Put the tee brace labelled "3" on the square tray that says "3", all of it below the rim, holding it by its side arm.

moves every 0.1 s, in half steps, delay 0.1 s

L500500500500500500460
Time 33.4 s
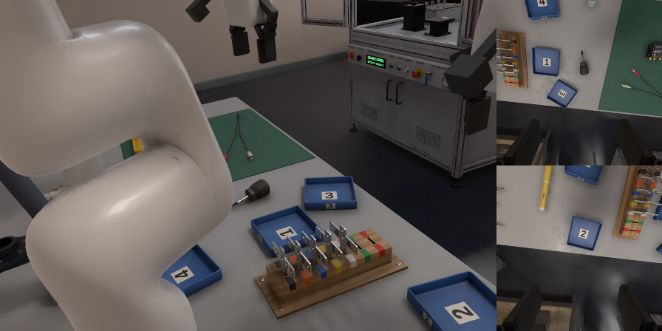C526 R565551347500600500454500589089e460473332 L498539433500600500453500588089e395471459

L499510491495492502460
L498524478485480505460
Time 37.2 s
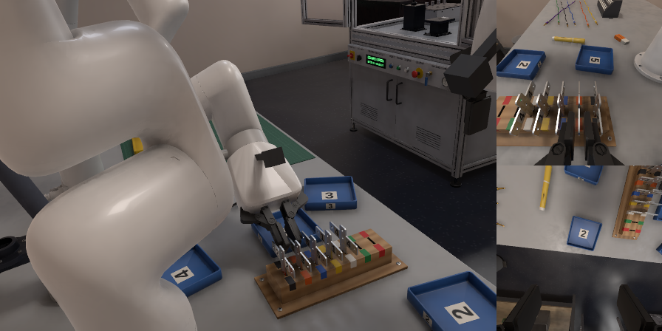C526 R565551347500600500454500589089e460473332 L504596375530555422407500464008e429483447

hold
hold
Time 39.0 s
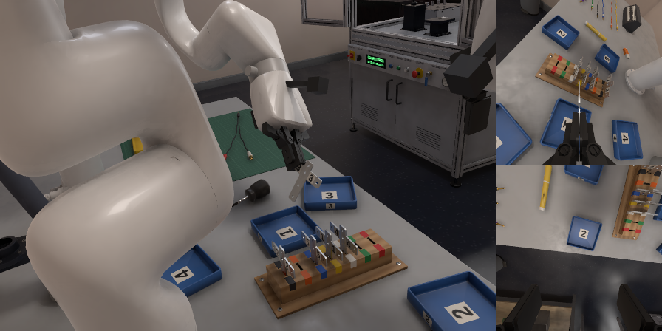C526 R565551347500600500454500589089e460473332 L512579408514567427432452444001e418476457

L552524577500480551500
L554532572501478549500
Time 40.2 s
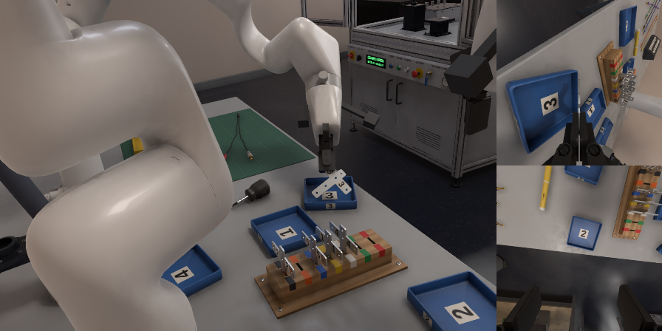C526 R565551347500600500454500589089e460473332 L528595429489567426492425434001e446495463

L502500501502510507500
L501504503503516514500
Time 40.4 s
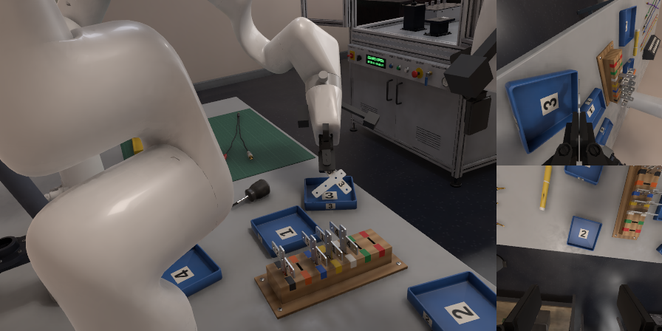C526 R565551347500600500454500589089e460473332 L528594429489567426492425434001e446495463

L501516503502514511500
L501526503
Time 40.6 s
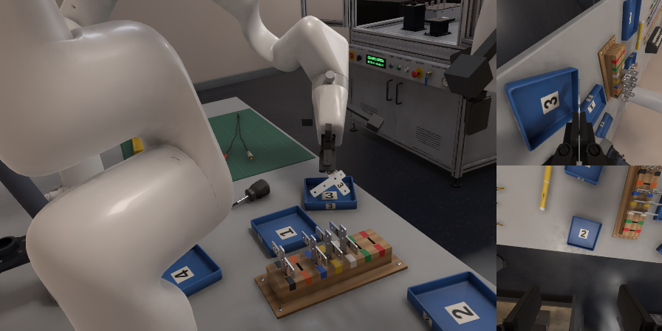C526 R565551347500600500454500589089e460473332 L528595429480567428492426433001e448498463

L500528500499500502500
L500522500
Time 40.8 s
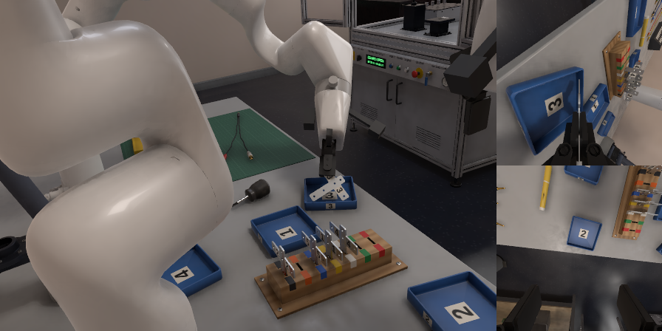C526 R565551347500600500454500589089e460473332 L528598429479566428492426434001e450501463

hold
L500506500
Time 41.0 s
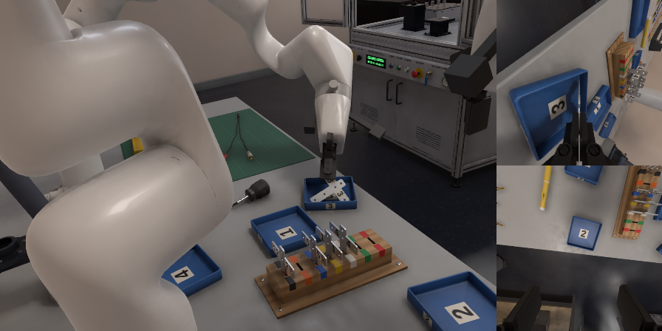C526 R565551347500600500454500589089e460473332 L528600429479566428492426434001e451502463

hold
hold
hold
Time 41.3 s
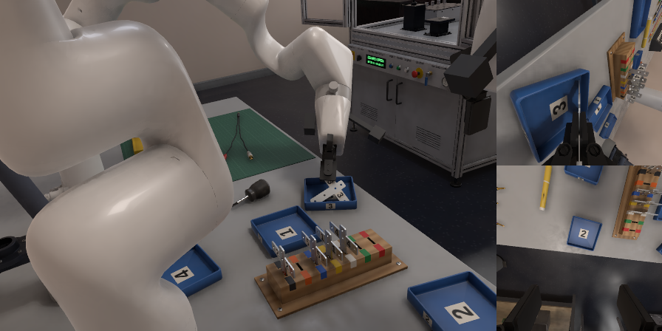C526 R565551347500600500454500589089e460473332 L528600429479566428492426434001e451502463

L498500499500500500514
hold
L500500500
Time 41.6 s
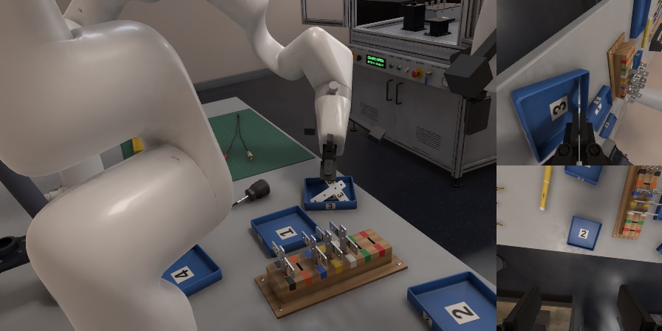C526 R565551347500600500454500589089e460473332 L528600429479566428492426434006e451502463

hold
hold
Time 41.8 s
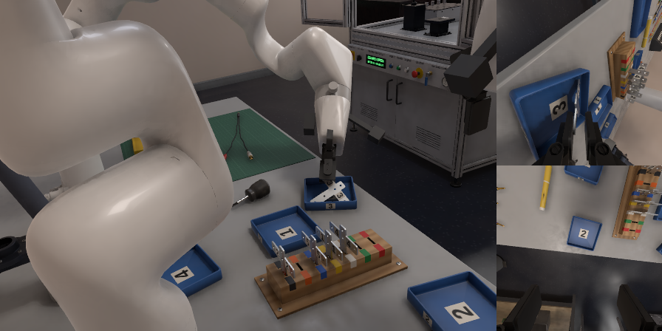C526 R565551347500600500454500589089e460473332 L528600429479566428492426434019e451502463

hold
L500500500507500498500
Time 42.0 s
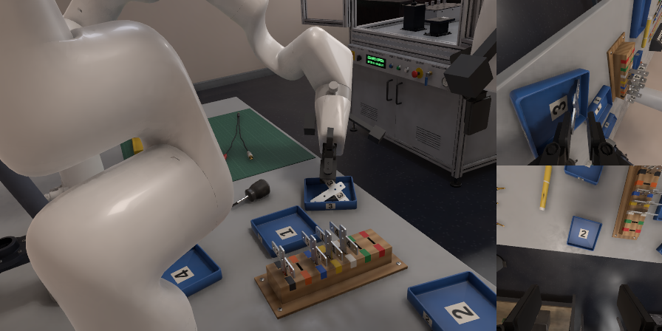C526 R565551347500600500454500589089e460473332 L528600429479566428492426434020e451502463

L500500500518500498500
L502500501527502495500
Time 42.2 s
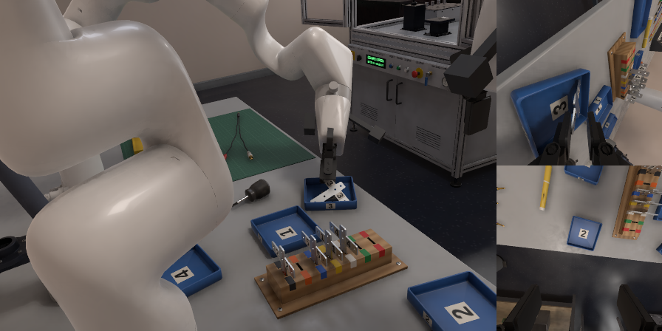C526 R565551347500600500454500589089e460473332 L528600430479568429492427432020e451502463

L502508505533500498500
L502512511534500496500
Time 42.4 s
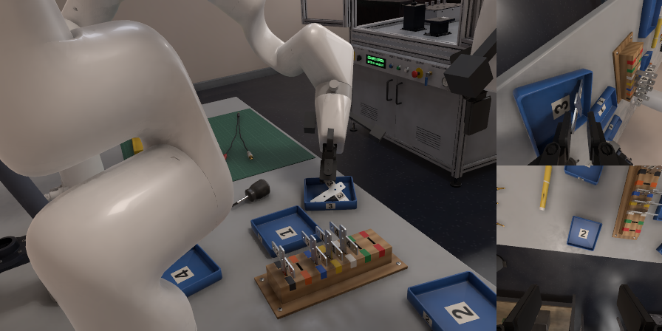C526 R565551347500600500454500589089e460473332 L528600429480574436491433426020e450500460

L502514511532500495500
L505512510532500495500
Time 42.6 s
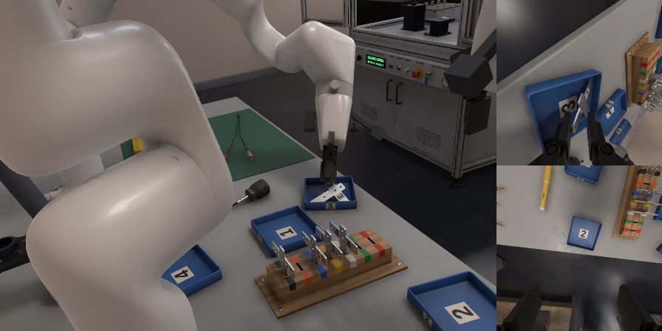C526 R565551347500600500454500589089e460473332 L528602431481583447490445417020e448497456

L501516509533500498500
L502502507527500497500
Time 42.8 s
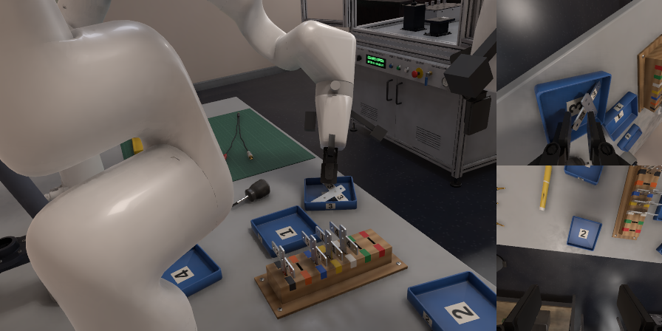C526 R565551347500600500454500589089e460473332 L529603432482587454490452413020e447497454

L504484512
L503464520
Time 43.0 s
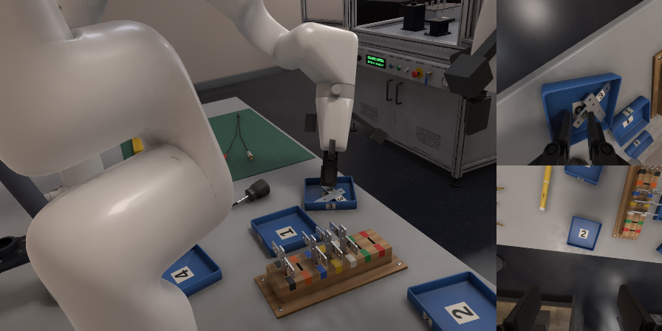C526 R565551347500600500454500589089e460473332 L529604432483591463489461409020e446496452

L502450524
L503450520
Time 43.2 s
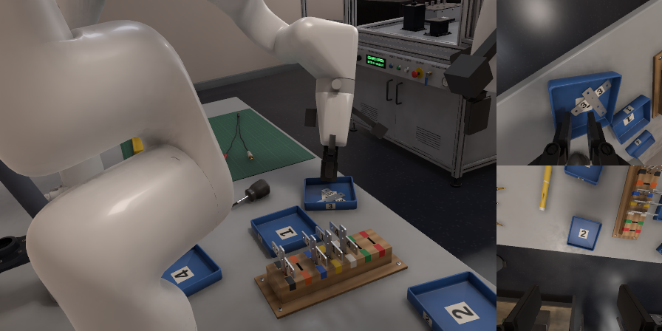C526 R565551347500600500454500589089e460473332 L529601434483592464489462408020e445495452

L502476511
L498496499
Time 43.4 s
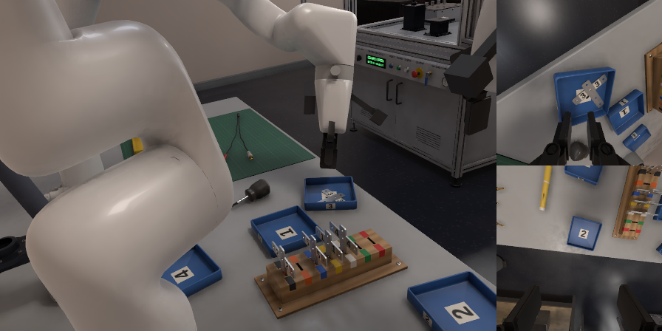C526 R565551347500600500454500589089e460473332 L530595437484592464489463408020e443493453

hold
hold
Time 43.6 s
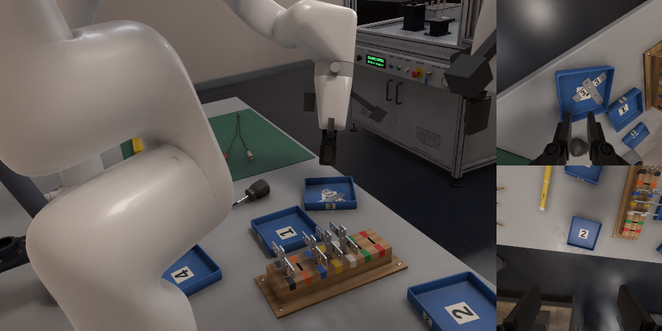C526 R565551347500600500454500589089e460473332 L529595437483592464489462408020e443493453

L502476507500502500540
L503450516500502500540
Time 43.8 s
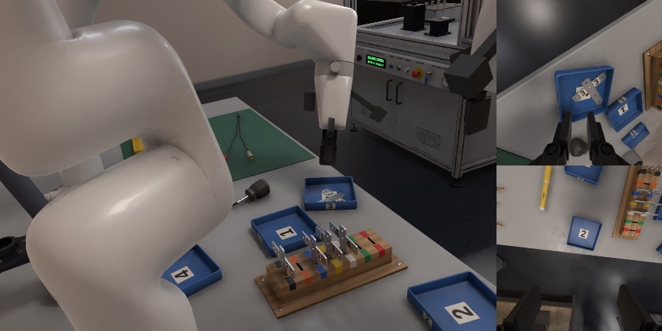C526 R565551347500600500454500589089e460473332 L530594437483592464489462408020e443493453

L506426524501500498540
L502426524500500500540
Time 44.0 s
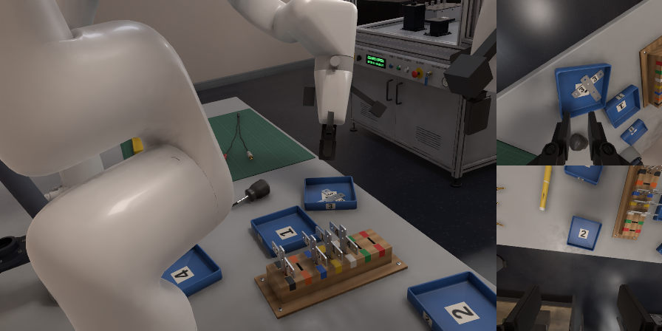C526 R565551347500600500454500589089e460473332 L530590438483592464488462408025e442491454

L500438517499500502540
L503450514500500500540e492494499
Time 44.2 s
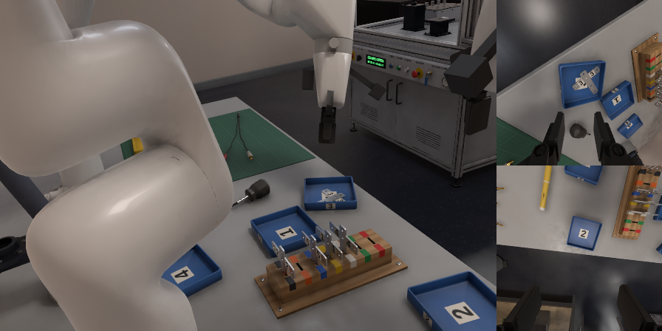C526 R565551347500600500454500589089e460473332 L530582441483592465489463408042e440489455

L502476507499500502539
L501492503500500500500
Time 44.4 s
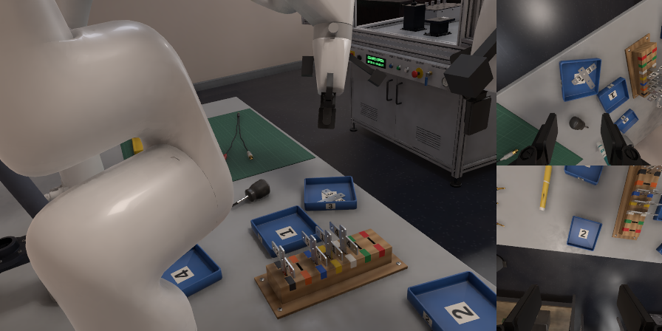C526 R565551347500600500454500589089e460473332 L530577442483592465489463408059e439488455

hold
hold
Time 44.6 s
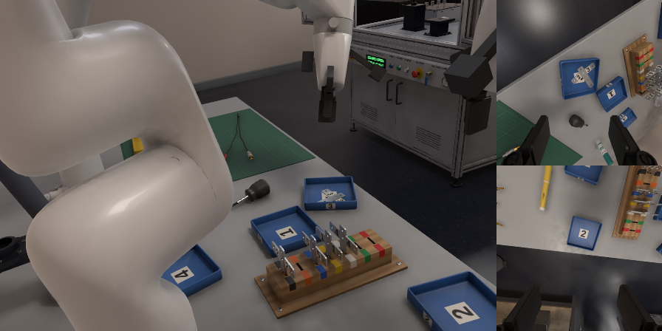C526 R565551347500600500454500589089e460473332 L530576442483592464489462408077e439488455

L501498498
hold
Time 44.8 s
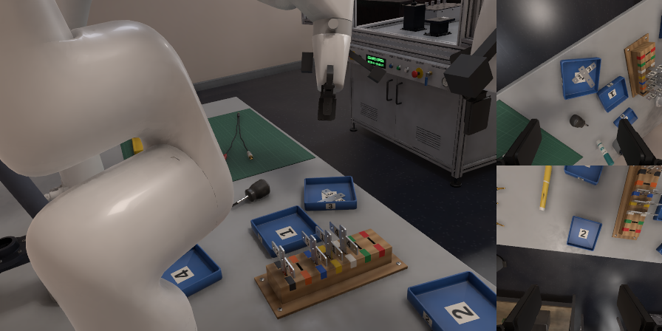C526 R565551347500600500454500589089e460473332 L530576443484592465489463408089e439488455

hold
hold
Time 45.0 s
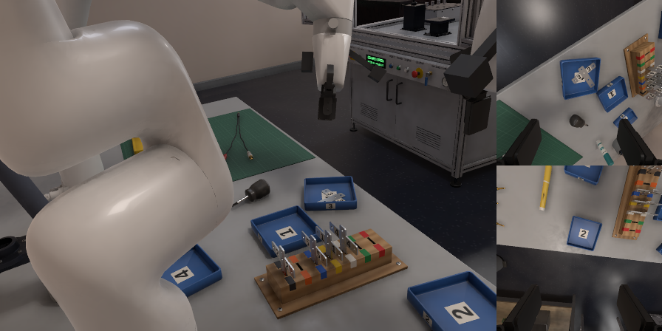C526 R565551347500600500454500589089e460473332 L530576442484592465489463408089e439488455

hold
hold
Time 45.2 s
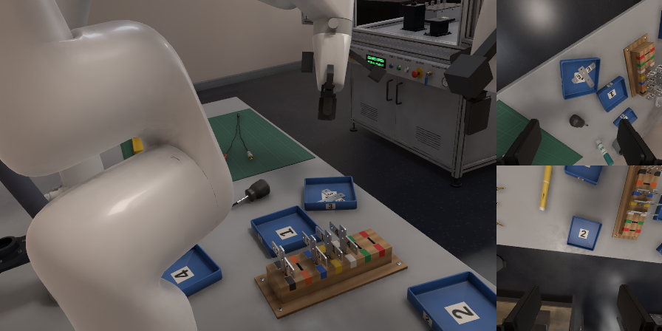C526 R565551347500600500454500589089e460473332 L530576442483592465489463408089e439488455

hold
hold
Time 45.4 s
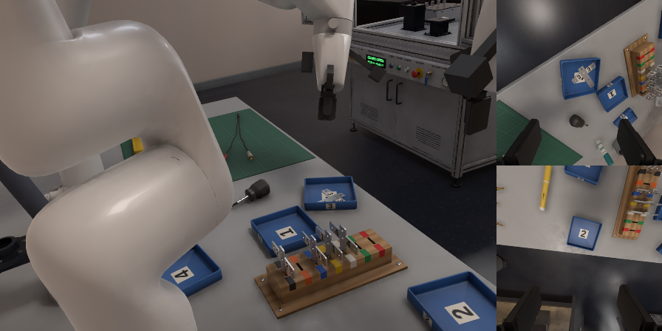C526 R565551347500600500454500589089e460473332 L530576442483592465489463408089e439488455

hold
hold
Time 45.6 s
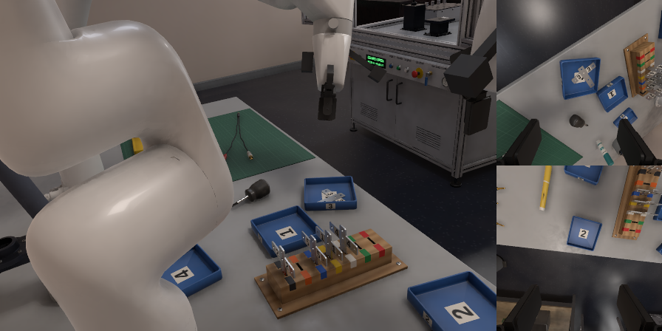C526 R565551347500600500454500589089e460473332 L530576442483592465489463408089e439488455

done
